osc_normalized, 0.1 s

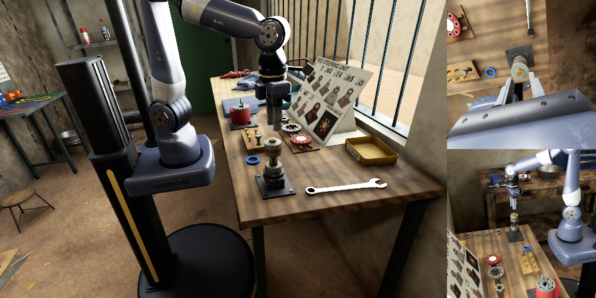R 360 -176 219, 0 0 -100, 8 -100 0, 34. Base. Camera 194 -766 491, 3 87 -48, 99 -10 -12

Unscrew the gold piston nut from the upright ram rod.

[-0.009, 0.013, -0.054, 0.000, 0.000, -0.036, 0.39, 0.000, 0.000, 0.000]
